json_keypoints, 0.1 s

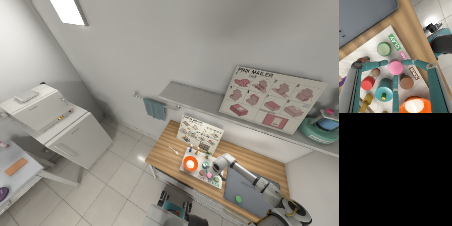R 420 -214 49, -1 -2 -100, -41 91 -1, 50, tips 0 -31 199, 27 16 199, -27 17 199. Base. Camera 54 20 1165, 62 25 -74, 36 -93 -1
{"arm": {"points": [421.4, -211.6, 169.5, 434.6, -245.7, 49.9, 405.6, -181.8, 49.1], "thumb": [0.0, -31.1, 198.9], "index": [27.4, 15.5, 199.1], "middle": [-27.2, 16.8, 199.5]}, "base": [0.0, 0.0, 0.000]}

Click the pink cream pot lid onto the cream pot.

{"arm": {"points": [421.1, -211.2, 171.0, 434.8, -246.3, 51.4, 404.8, -180.5, 50.6], "thumb": [0.0, -31.7, 198.8], "index": [27.7, 16.0, 199.0], "middle": [-28.3, 16.7, 199.5]}, "base": [0.1, -0.1, 0.000]}
